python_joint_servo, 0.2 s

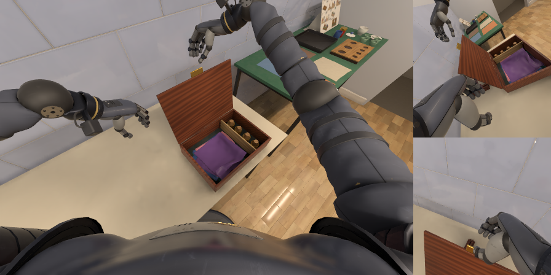R joints 78 10 -47 56 85 -72 0, 663 37 418, -23 42 -88, 73 67 13, 30, tips 15 24 124, 21 69 125, 4 69 125, -12 70 122, -28 72 109. L joints 88 81 -88 136 79 -55 18, 406 230 314, 0 0 -100, -77 64 0, 45, tips 14 -17 124, 21 -77 125, 4 -77 125, -12 -78 122, -27 -80 109. Torso joints 809. Base. Head 0 57. Camera 120 0 707, 54 0 -84, 0 -100 0
right.servo_j([1.353, 0.176, -0.819, 0.978, 1.475, -1.260, 0.004])
right.gripper.move(0.030)
right.move_thumb(0.015, 0.024, 0.124)
right.move_index(0.021, 0.069, 0.125)
right.move_middle(0.004, 0.069, 0.125)
right.move_ring(-0.012, 0.070, 0.122)
right.move_little(-0.028, 0.072, 0.109)
left.servo_j([1.533, 1.421, -1.532, 2.371, 1.380, -0.955, 0.313])
left.gripper.move(0.045)
left.move_thumb(0.014, -0.017, 0.124)
left.move_index(0.021, -0.077, 0.125)
left.move_middle(0.004, -0.077, 0.125)
left.move_ring(-0.012, -0.078, 0.122)
left.move_little(-0.027, -0.080, 0.109)
torso.move(0.809)
base.move(0.000, 0.000, 0.000)
head.move(-0.001, 0.999)

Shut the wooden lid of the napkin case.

right.servo_j([1.341, 0.150, -0.784, 0.956, 1.435, -1.277, 0.048])
right.gripper.move(0.029)
right.move_thumb(0.015, 0.025, 0.125)
right.move_index(0.021, 0.068, 0.126)
right.move_ring(-0.012, 0.069, 0.122)
right.move_little(-0.028, 0.073, 0.109)
left.servo_j([1.532, 1.421, -1.532, 2.372, 1.380, -0.955, 0.314])
left.move_thumb(0.015, -0.017, 0.124)
left.move_index(0.021, -0.076, 0.125)
left.move_middle(0.004, -0.076, 0.125)
left.move_little(-0.027, -0.079, 0.109)
